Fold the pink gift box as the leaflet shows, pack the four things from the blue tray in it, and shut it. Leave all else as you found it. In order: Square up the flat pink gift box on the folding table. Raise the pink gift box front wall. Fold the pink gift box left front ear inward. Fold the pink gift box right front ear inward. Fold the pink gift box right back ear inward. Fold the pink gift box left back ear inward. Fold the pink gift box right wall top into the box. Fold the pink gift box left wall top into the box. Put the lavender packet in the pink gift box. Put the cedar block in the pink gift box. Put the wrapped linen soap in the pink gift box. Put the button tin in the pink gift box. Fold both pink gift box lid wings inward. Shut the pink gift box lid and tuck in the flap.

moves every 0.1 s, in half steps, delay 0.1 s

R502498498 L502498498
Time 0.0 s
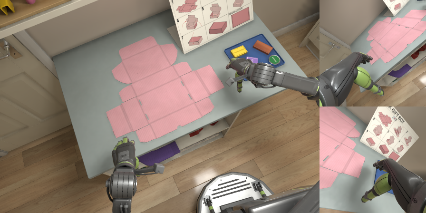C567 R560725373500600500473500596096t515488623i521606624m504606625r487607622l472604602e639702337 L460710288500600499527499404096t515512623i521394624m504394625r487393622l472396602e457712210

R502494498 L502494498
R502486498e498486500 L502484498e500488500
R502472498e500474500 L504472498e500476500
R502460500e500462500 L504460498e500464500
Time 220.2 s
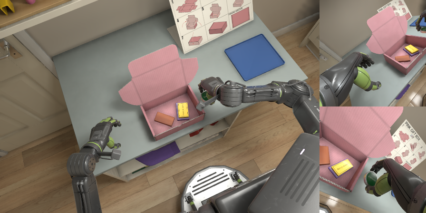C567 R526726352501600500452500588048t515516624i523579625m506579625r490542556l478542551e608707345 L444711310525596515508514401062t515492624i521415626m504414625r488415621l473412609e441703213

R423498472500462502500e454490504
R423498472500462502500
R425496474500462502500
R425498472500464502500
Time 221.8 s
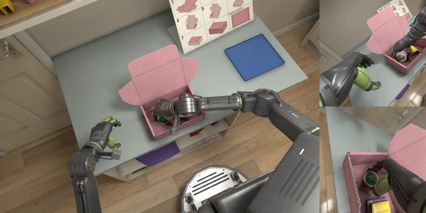C567 R483746337500600500406500535048t515516624i523578625m506579625r490542556l478542551e582709338 L444711310525596515508514401062t515492624i521415626m504414625r488415621l473412609e441703213

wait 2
Lt500501500i500499500
Lt500505501i501494501m501497501r500506499l500501500
Lt500512501i502487501m501490501r500526490l502518501
Lt500516499i502486500m502484500r502543466l505541488
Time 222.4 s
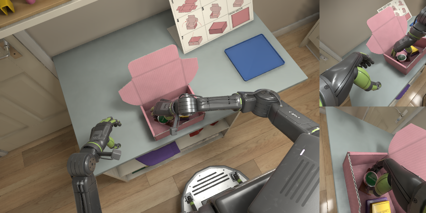C567 R483746337500600500406500535048t515516624i523578625m506579625r490542556l478542551e582709338 L444711310525596515508514401070t515496625i522410626m504412626r488419620l473414609e441703213

Lt501514498i502487498m502484499r502535451l506545464
Li501493498r502515460l503525455
Ll501506467
Ll500499486
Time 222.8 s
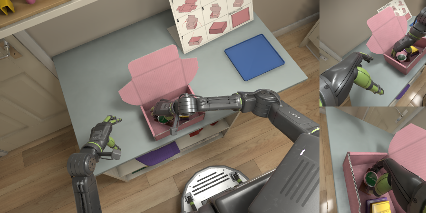C567 R483746337500600500406500535048t515516624i523578625m506579625r490542556l478542551e582709338 L444711310525596515508514401096t515511623i524395624m506395625r490460569l478462569e441703213

Lr500500498
R504502498t500506499i500497500m500496499 Ll500500498
R504500498t500501500i500500501m500499500
R504498498t500498500i500502500m500502500
Rt500496500i500505500m500505500
R504494500t500491500i500510500m500509500r500499502l500499501
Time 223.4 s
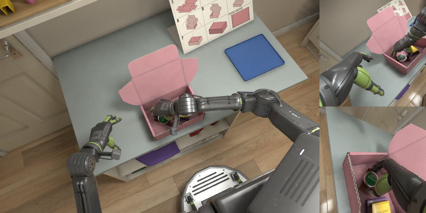C567 R483746337500600500406500535051t515513624i523579625m506580625r490542556l478542551e582710338 L444711310525596515508514401096t516512623i524394624m506394625r490460566l478461560e441703213

R502486500i500511500r500497503l501498505
R502472500t500496500i500506500m500504500r500499506l500499503
R502456498i501500500r500499504l501499505
R502444498i500498500l500499504
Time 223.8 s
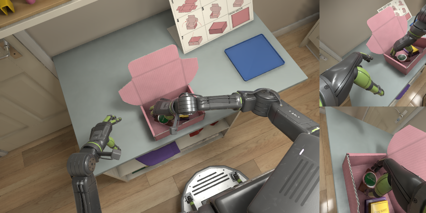C567 R483742337500600500406500535068t515506624i523590625m506588625r490540561l478540555e582707339 L444711310525596515508514401096t516512623i524394624m506394625r490460566l478461560e441703213

R502436498r500500502l501499503
R502430498r500500502l500500502
R502430500r500500502l500500501
R515432485t500512500i500488500m500488500r500500503l500500501
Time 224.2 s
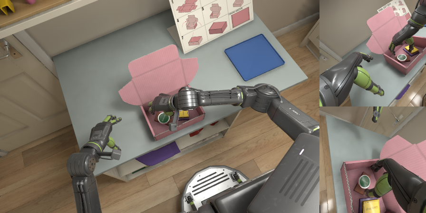C567 R483729337500600500406500535067t515506624i524588625m506588625r490540564l478540559e579701341 L444711310525596515508514401096t516512623i524394624m506394625r490460566l478461560e441703213

R536436454
R556438451498504502500t500511500i500489500m500489500
R571438475492510506500t501503500i500499500m500499500r500500499e539486522
R576440512488514507500t500501500i500498500m500498500r500501500e555490525
